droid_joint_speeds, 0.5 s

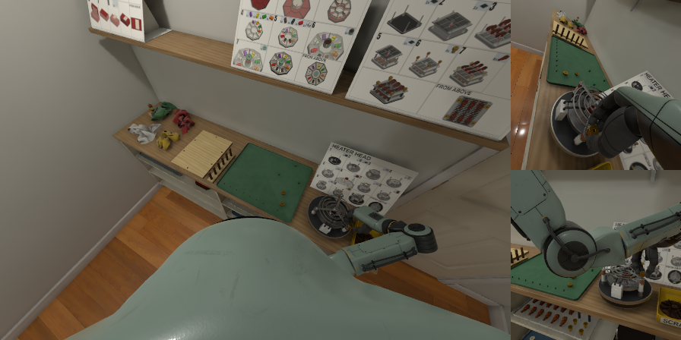R joints 80 24 82 39 -107 -87, 285 -472 1020, 0 0 -100, 95 30 1, 16, tips 18 38 148, 31 74 149, 8 73 150, -13 51 67. Torso joints 839. Base. Camera 101 -7 1807, 56 -5 -83, -10 -100 0

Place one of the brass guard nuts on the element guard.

[0.00, 0.00, -0.02, -0.01, 0.02, -0.02, 0.98, 0.002, 0.001, -0.001, 0.000, 0.000, 0.000, 0.000, 0.000, 0.000, 0.000, 0.000, 0.000, 0.000, 0.000, 0.000, 0.000]
